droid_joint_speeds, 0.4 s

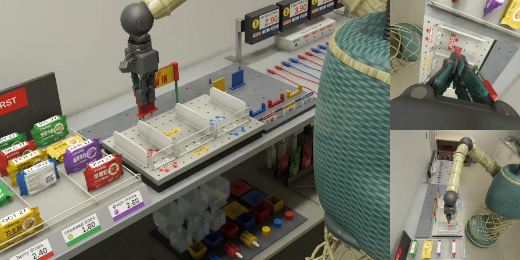R joints 125 -3 64 91 -51 -67 -11, 629 266 175, -1 -1 -100, 100 -4 -1, 3. Torso joints 612. Camera -571 1155 975, 64 -57 -52, -68 -73 -4

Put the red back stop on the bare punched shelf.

[-0.16, -0.15, -0.12, -0.02, -0.12, 0.20, 0.10, 1.00, 0.003]
